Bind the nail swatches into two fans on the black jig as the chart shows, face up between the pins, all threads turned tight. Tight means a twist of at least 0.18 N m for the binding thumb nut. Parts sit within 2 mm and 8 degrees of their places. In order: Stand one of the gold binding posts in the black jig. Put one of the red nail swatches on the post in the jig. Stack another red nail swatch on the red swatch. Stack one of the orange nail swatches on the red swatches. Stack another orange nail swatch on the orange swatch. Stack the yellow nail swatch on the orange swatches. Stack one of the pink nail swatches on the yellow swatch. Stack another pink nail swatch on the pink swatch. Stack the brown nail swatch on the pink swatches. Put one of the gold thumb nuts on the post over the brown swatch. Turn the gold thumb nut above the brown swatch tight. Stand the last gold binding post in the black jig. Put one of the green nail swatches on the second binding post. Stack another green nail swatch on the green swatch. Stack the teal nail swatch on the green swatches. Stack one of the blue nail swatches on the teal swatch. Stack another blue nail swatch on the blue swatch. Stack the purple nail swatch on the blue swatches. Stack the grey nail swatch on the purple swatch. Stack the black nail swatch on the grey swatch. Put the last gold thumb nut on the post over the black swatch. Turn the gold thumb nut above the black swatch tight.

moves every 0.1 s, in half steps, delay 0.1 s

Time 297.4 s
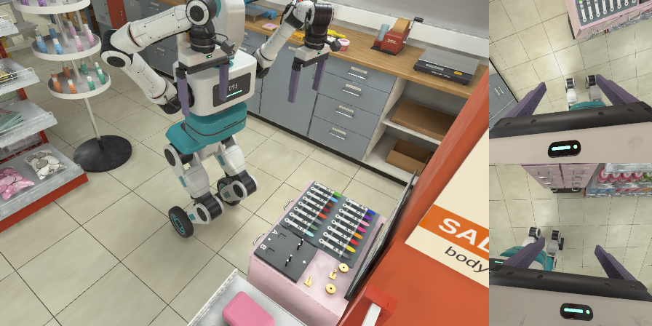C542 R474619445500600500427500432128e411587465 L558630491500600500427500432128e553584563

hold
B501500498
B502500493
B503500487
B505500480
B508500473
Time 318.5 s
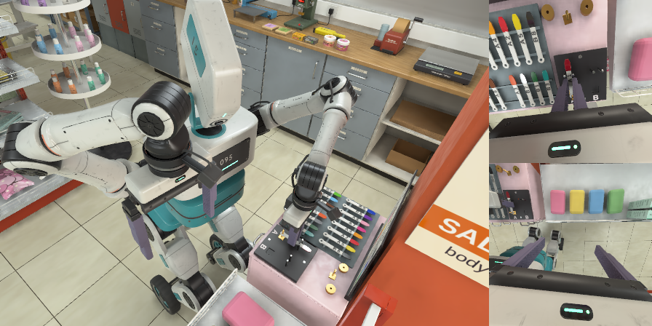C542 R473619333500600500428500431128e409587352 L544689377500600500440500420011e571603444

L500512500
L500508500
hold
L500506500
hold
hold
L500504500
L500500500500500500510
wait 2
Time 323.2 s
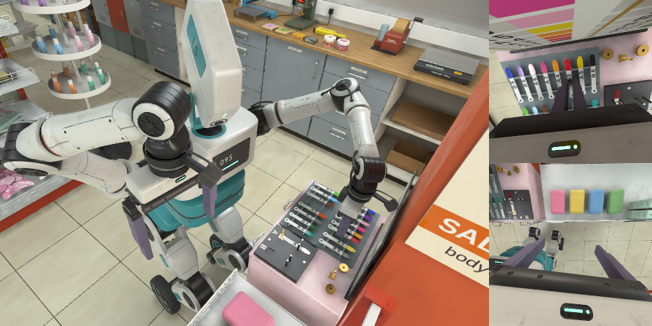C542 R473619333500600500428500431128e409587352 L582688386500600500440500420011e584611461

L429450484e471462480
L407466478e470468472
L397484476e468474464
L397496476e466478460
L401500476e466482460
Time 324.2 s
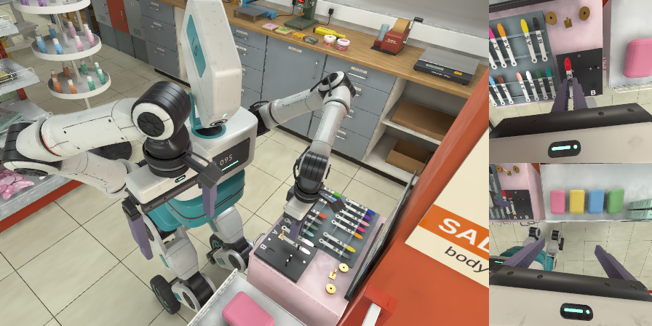C542 R473619333500600500428500431128e410587352 L544681377500600500440500420011e570600446

hold
hold
hold
L500506500
L500512500
L500520500
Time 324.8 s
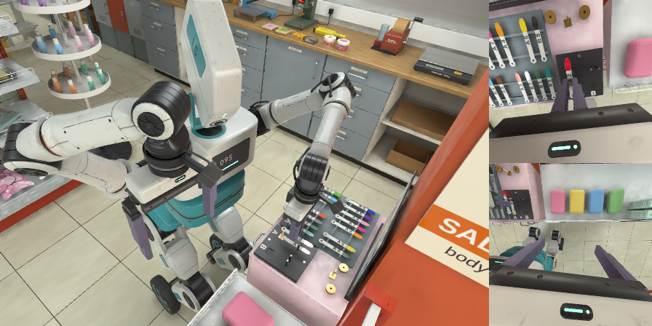C542 R473619333500600500428500431128e410587352 L544682377500600500440500420011e570601446

L500526500
L500530500
L500528500
L500520500
L500510500500500500510e498498498
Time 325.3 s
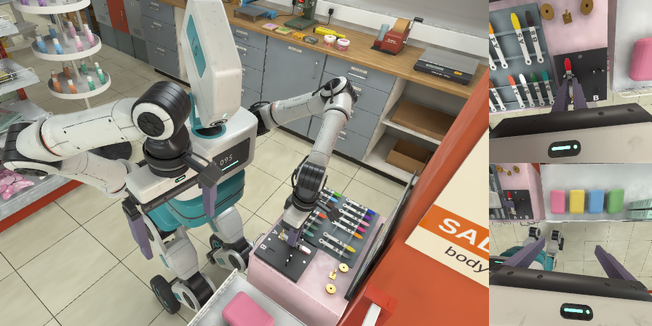C542 R473619333500600500428500431128e410587352 L544690377500600500440500420011e571603444

L500504500
hold
hold
L500498500
L500488500
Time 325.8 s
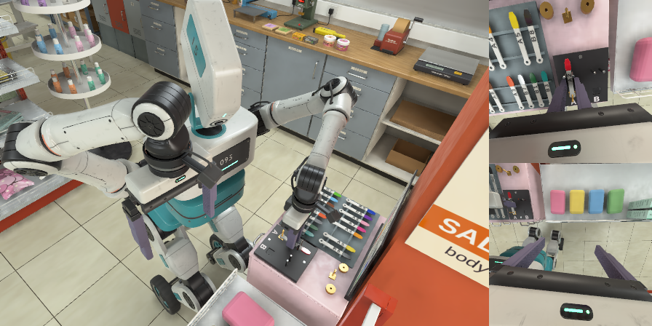C542 R473619333500600500428500431128e409587352 L544690377500600500440500420021e571603444

L500476500
L500464500
L502458502
L511464519
L522474537e511488545
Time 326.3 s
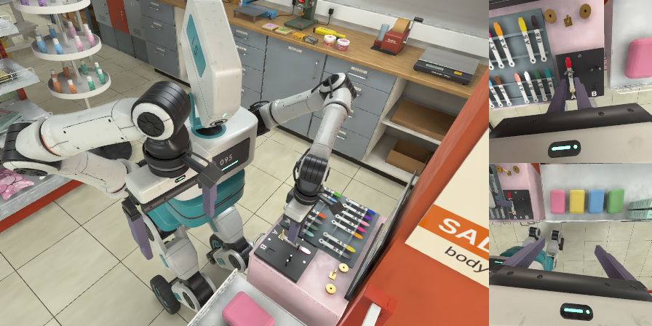C542 R473619333500600500428500431128e409587352 L545681378500600500440500420021e571601448

L532488560e520492563
L541500575e529500578
L545504581e531508584
L545506581e529516586
L545510579e525520584
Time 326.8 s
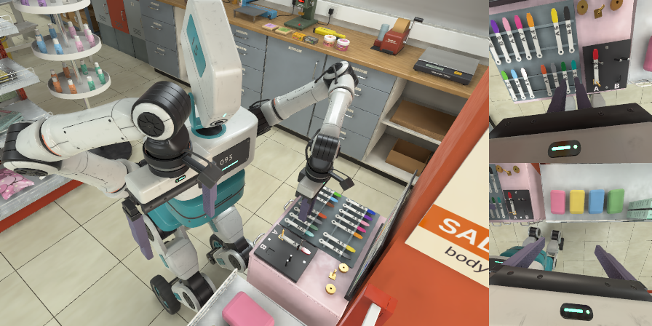C542 R473619333500600500428500431128e409587352 L555680396500600499440499420021e577601465

L542516571e521524575
L527526550e515522549
L514532529e511516523
L507526512
L502518502
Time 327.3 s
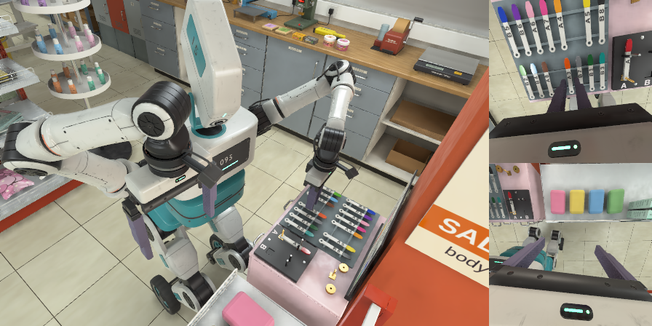C542 R473619333500600500428500431128e409587352 L563686410500600500440500420021e582607482

L500510498
hold
hold
L500508500
L500516500
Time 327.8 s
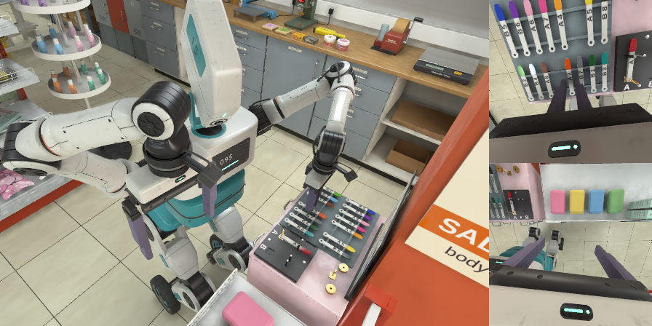C542 R473619333500600500428500431128e409587352 L563688410500600500440500420021e583607481

L500516500
L500508500
hold
hold
L500500500500500500480
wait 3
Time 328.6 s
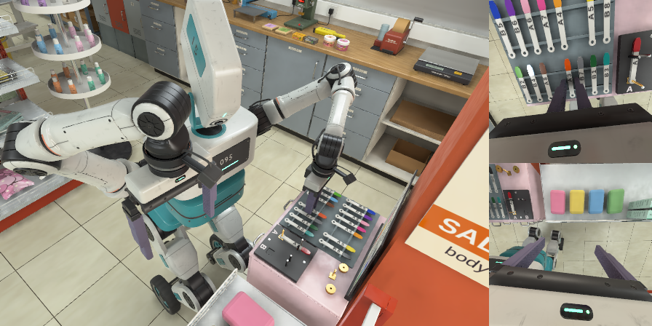C542 R473619333500600500428500431128e409587352 L563691410500600500440500420021e584608481

hold
hold
L498488500
L498468498
L489452481
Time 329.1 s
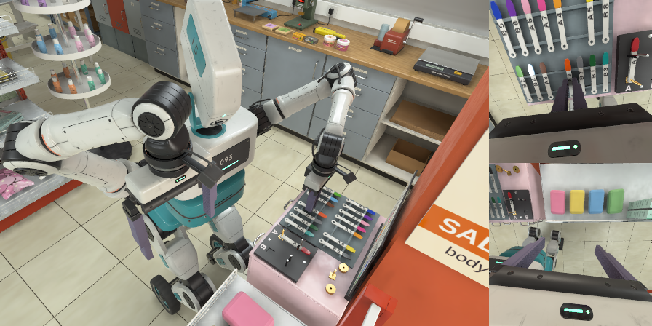C542 R473619333500600500428500431128e409587352 L563688410500600500440500420011e583608481

L475448452e477466454
L460458429e471462426
L451476415e469472412
L450490409e468482406
L450496409e466490408
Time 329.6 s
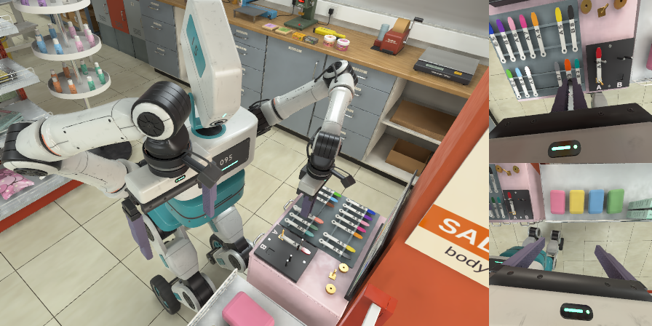C542 R473619333500600500428500431128e409587352 L553679393500600501440501420011e577600466

L457504421e471498422
L468512440e480506443
L480514463e488506465
L493514486
L500508498
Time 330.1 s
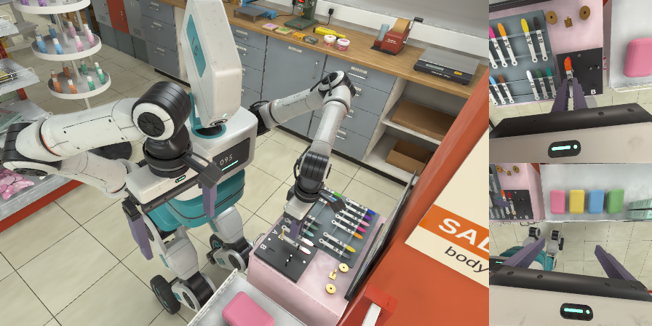C542 R473619333500600500428500431128e409587352 L544681377500600500440501420011e570600446

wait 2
L500500500
hold
L500504500
L500510500
L500516500
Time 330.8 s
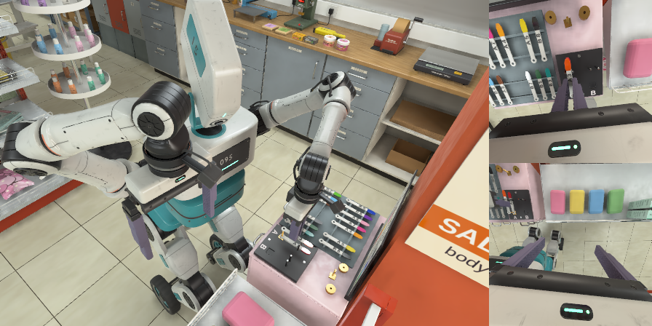C542 R473619333500600500428500431128e409587352 L544682377500600500440500420011e570601446

L500522500
L500526500
L500526500
L500522500
L500514500
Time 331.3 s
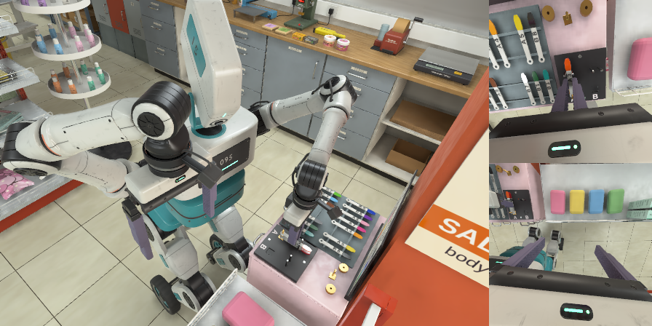C542 R473619333500600500428500431128e409587352 L544688377500600500440500420011e571603444

L500506500500500500510
hold
hold
hold
hold
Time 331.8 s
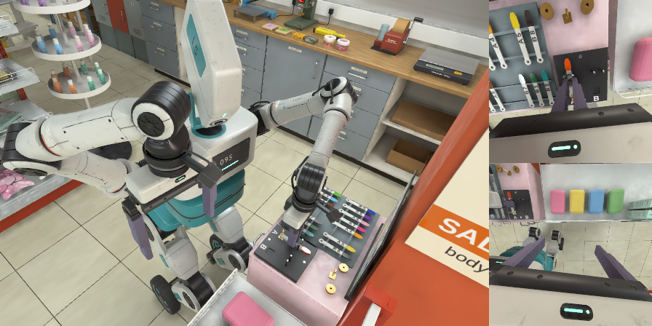C542 R473619333500600500428500431128e409587352 L544690377500600500440500420021e571603444

hold
L500494500
L500484500
L500472500
L500464500e491484509
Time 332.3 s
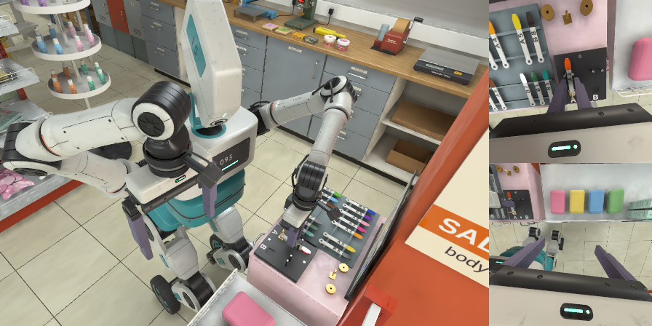C542 R473619333500600500428500431128e409587352 L544686377500600500440500420021e571602445

L514464505e497486518
L539470514e510496529
L565482522e524506540
L586494529e533514548
L598502534e537520550
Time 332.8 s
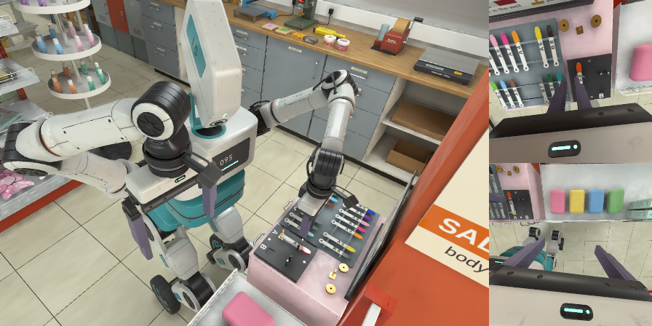C542 R473619333500600500428500431128e409587352 L555680380500600500440500420021e573601451

L600506536e533522550
L600508536e529522546
L598510534e526524540
L580518527e520522529
L553532519e515520517
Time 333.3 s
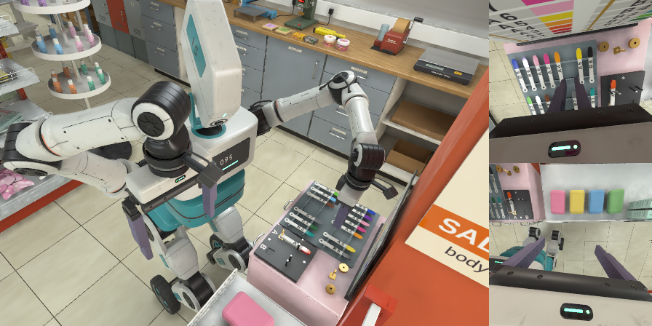C542 R473619333500600500428500431128e409587352 L582682390499600500440500420021e582608464

L527534510
L510526503
L502514500
L498504500
hold
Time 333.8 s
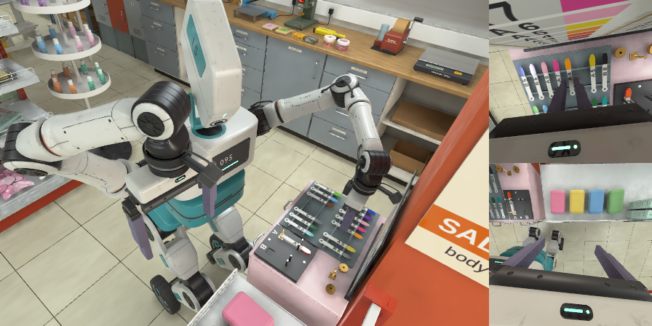C542 R473619333500600500428500431128e409587352 L587688392500600500440500420021e585612466

hold
L500500500
L500506500
L500514500
L500516500
L500510500
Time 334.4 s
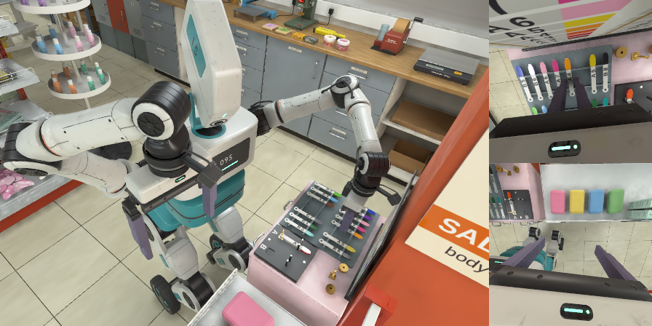C542 R473619333500600500428500431128e409587352 L587691392500600500440500420021e585612466

L500504500
hold
L500502500500500500480
hold
hold
hold
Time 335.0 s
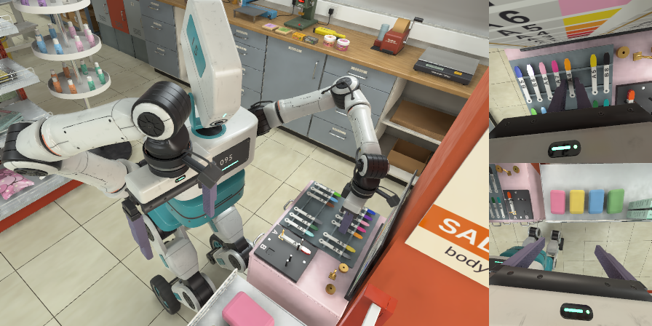C542 R473619333500600500428500431128e409587352 L587691392500600500440500420021e585613466

hold
hold
L500496500
L500480498
L494460496
L469450490
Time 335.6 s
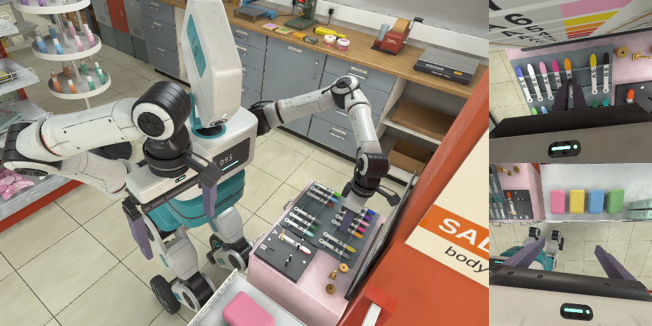C542 R473619333500600500428500431128e409587352 L587688392500600500440500420011e585611466

L441452480e477466483
L422464473e472466470
L412480468e472474464
L408492468e472478460
L408498468e473480458
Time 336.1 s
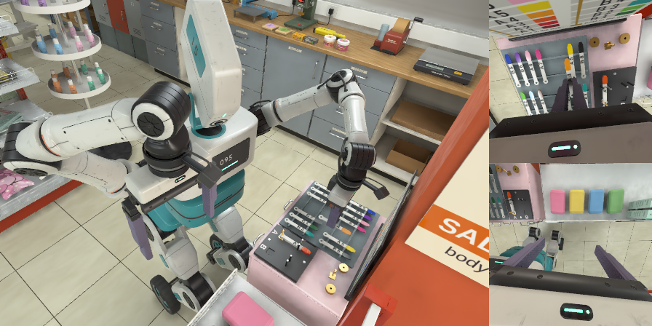C542 R473619333500600500428500431128e410587352 L568679385501600500440501420011e577603458

L410500466e471484456
L414500469e469486456
L431506476e474492464
L453512483e484498475
L476514493
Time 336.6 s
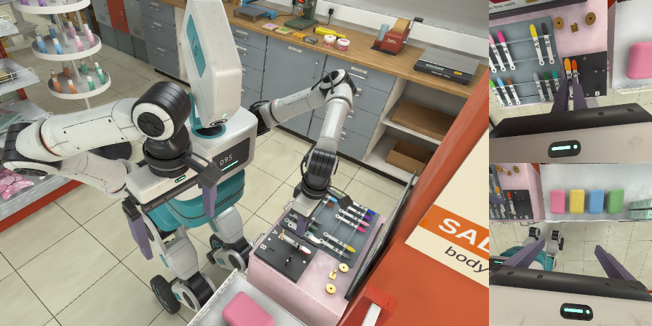C542 R473619333500600500428500431128e410587352 L547679378501600500440501420011e570600448

L494512498
hold
hold
hold
L500506502
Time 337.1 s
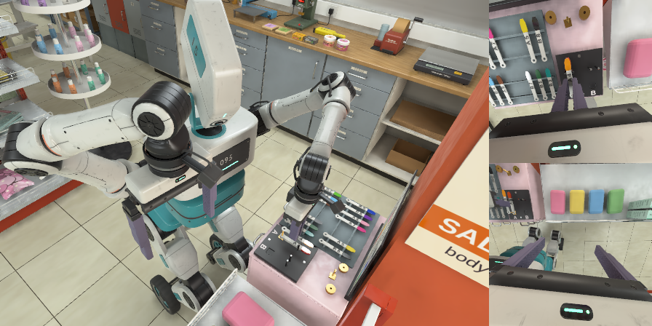C542 R473619333500600500428500431128e410587352 L544681377500600500440500420011e570600446

L498512502
L498518500
L500522500
L500524500
L500522500
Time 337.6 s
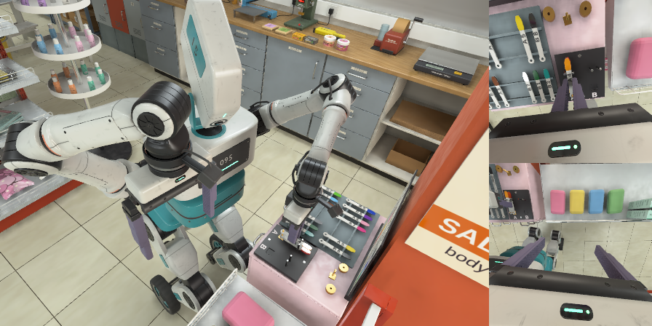C542 R473619333500600500428500431128e410587352 L544687377500600500440500420011e571602445

L500516500
L500508500500500500510
L500504500
hold
hold
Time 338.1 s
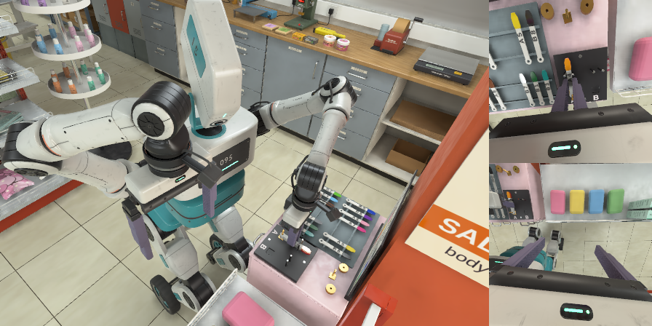C542 R473619333500600500428500431128e410587352 L544689377500600500440500420011e571603444

hold
hold
L500498500
L500490500
L500480500
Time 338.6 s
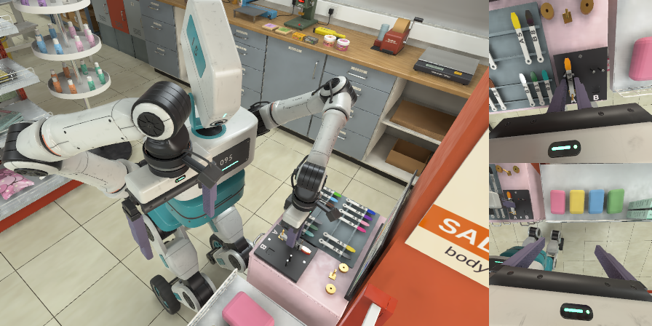C542 R473619333500600500428500431128e410587352 L544689377500600500440500420021e571603444

L500470500
L504466500e495486512
L528470502e503490518
L556476504e514502525
L582490507e526514528
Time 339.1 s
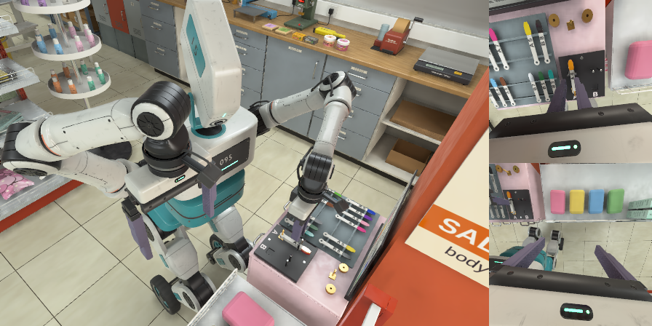C542 R473619333500600500428500431128e409587352 L548681377500600500440500420021e571601447

L600502510500500500500e532522530
L606510511e532526526
L600514508e527526520
L574526507e519522511
L544536505
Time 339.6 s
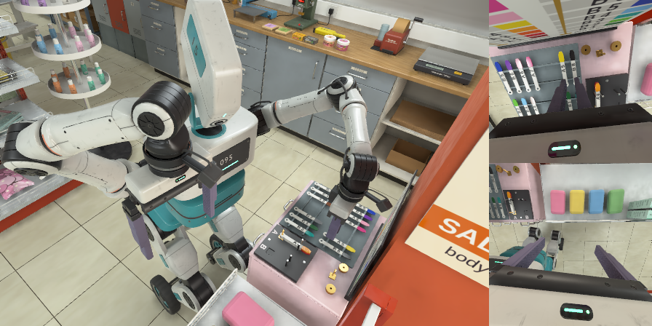C542 R473619333500600500428500431128e409587352 L574682380499600500440500420021e579607454

L518532501
L504520500
L500508500
hold
hold
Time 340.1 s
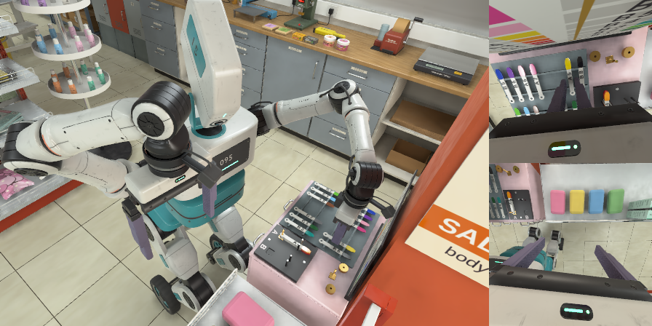C542 R473619333500600500428500431128e410587352 L578688380500600500440500420021e581610454

L500510500
L500518500
L500514500
L500506500
L500504500
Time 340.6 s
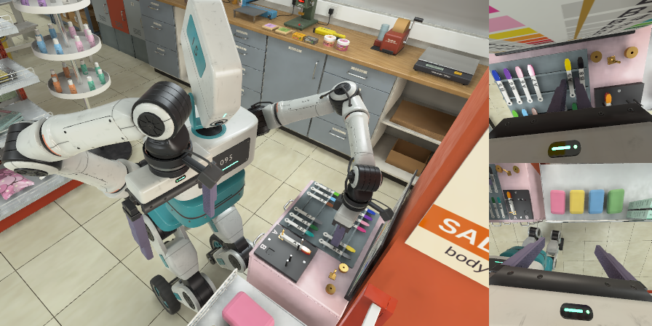C542 R473619333500600500428500431128e410587352 L578691380500600500440500420021e582611454

hold
hold
L498500500500500500480
hold
hold
hold
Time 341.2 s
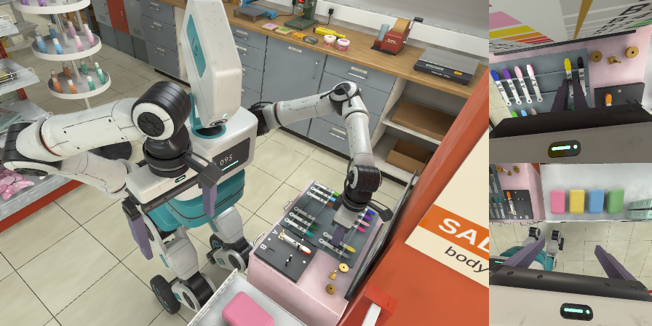C542 R473619333500600500428500431128e410587352 L578691380500600500440500420011e582611454

L500496500
L500478500
L494460498
L470448496
L444448494e474466494
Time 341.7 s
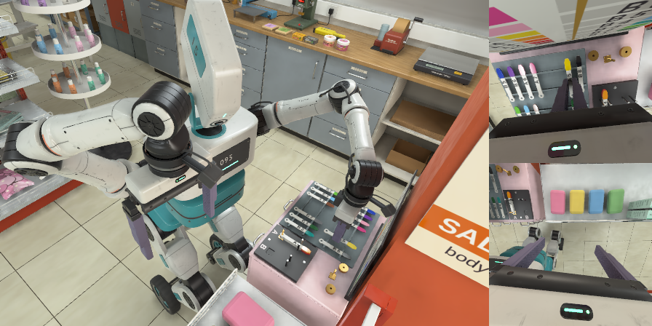C542 R473619333500600500428500431128e410587352 L575684380500600500440500420011e580608454

L420464493e471466488
L406484492e473474482
L402496492e471478476
L408498490e472480474
L428506493
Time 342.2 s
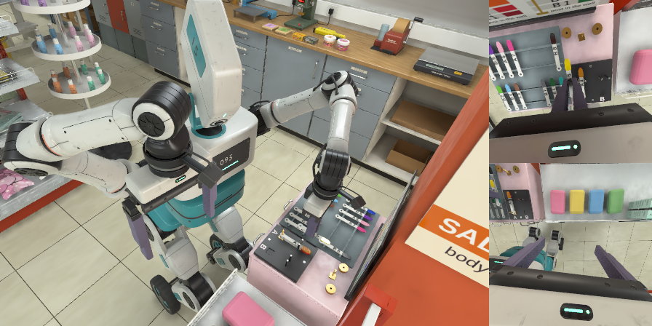C542 R473619333500600500428500431128e410587352 L551678377501600500440501420011e571601449

L450514495
L474514498
L492510499
L500506500
hold
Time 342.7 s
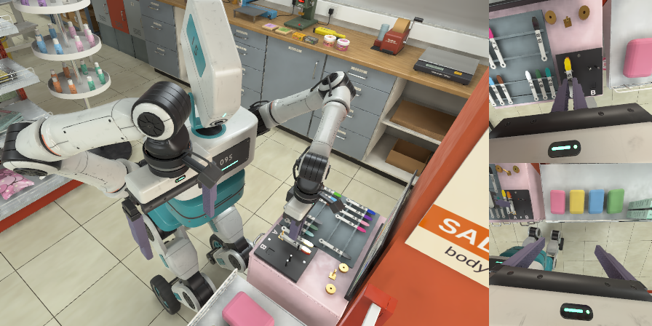C542 R473619333500600500428500431128e409587352 L544681377500600500440500420011e570600446

hold
hold
L500506500
L500512500
L500516500
L500518500
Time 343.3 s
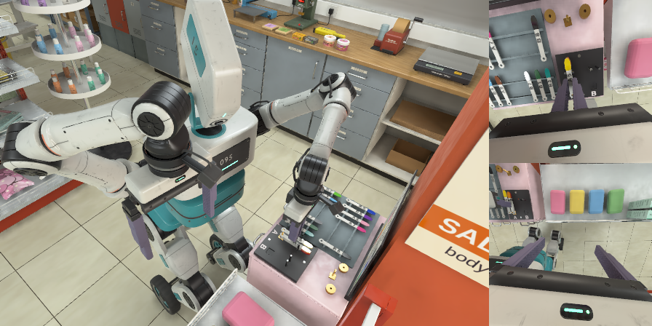C542 R473619333500600500428500431128e409587352 L544684377500600500440500420011e570601445

L500520500
L500520500
L500514500
L500508500500500500510
hold
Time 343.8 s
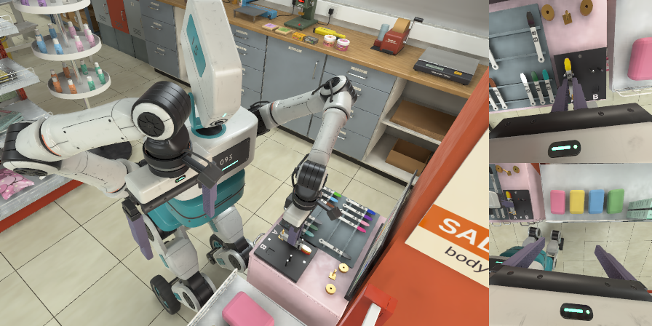C542 R473619333500600500428500431128e409587352 L544688377500600500440500420011e571603444

hold
hold
hold
L500492498
L500482498
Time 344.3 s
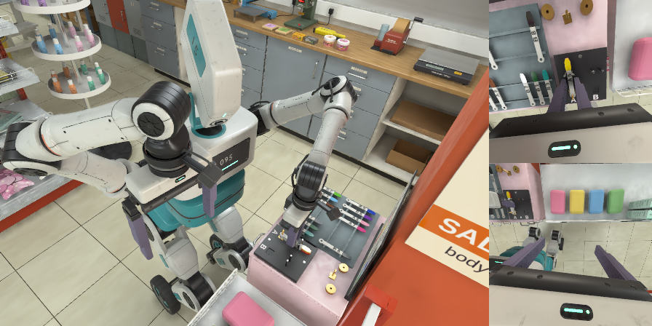C542 R473619333500600500428500431128e409587352 L544688377500600500440500420021e571603444

L500474500e492488507
L504470504e493486512
L525470514e506492524
L549474525e520498539
L574488539e531508554
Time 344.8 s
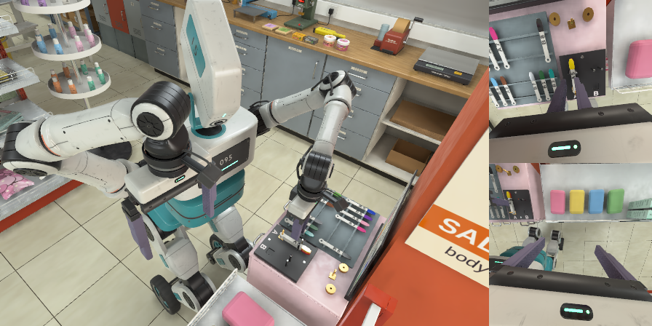C542 R473619333500600500428500431128e409587352 L548680379500600500440500420021e571600448

L589500546e538516563
L595504550e538520565
L597504550e532522562
L597504550e526524560
L595504550e523524556
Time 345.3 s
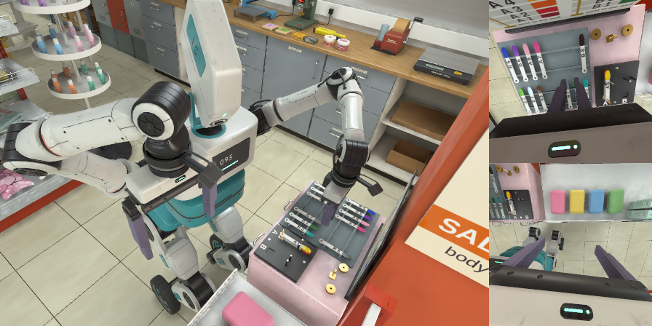C542 R473619333500600500428500431128e409587352 L573680392500600500440500420021e580605465

L593506550e519524551
L589512546e517524543
L566526534
L537534518
L516530507e512526507
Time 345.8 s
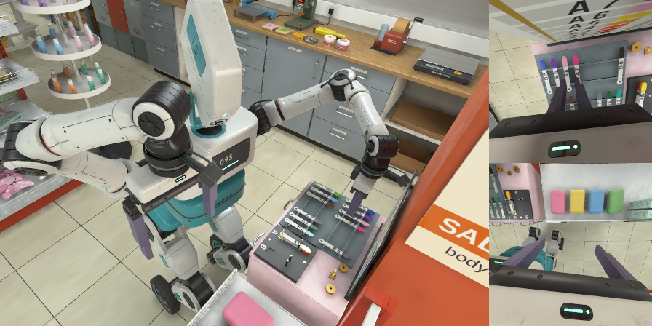C542 R473619333500600500428500431128e409587352 L596686404500600500440500420021e587613478

L504520502e512524505
hold
hold
hold
hold
L500510500
